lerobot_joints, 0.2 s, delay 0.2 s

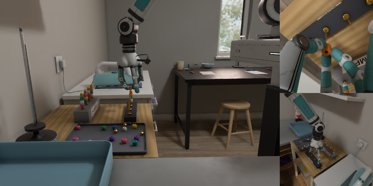R joints 27 40 101 0 39 -19, 544 -245 116, 0 0 -100, 99 -15 0, 12, tips 0 -14 146, 100 -33 140, 8 12 146, -8 11 146, -89 -29 145. Torso joints 748. Base. Camera 632 669 313, -14 -96 -24, -99 15 -2
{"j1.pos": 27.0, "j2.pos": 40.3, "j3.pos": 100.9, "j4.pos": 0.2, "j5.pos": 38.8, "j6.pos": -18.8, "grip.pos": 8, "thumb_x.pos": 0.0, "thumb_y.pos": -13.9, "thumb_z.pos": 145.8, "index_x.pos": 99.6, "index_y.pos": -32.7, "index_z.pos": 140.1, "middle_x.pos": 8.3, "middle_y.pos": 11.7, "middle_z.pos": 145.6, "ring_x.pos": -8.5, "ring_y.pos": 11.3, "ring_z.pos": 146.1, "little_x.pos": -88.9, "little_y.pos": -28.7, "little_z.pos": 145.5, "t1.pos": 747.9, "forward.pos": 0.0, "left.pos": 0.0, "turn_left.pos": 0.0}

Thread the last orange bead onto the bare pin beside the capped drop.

{"j1.pos": 27.0, "j2.pos": 42.2, "j3.pos": 100.6, "j4.pos": 0.2, "j5.pos": 37.2, "j6.pos": -18.8, "grip.pos": 0, "thumb_x.pos": 0.0, "thumb_y.pos": -7.0, "thumb_z.pos": 142.4, "index_x.pos": 100.3, "index_y.pos": -32.8, "index_z.pos": 139.9, "middle_x.pos": 4.8, "middle_y.pos": 6.3, "middle_z.pos": 142.8, "ring_x.pos": -4.3, "ring_y.pos": 5.9, "ring_z.pos": 142.7, "little_x.pos": -88.8, "little_y.pos": -28.6, "little_z.pos": 145.5, "t1.pos": 747.9, "forward.pos": -0.1, "left.pos": 0.0, "turn_left.pos": 0.0}
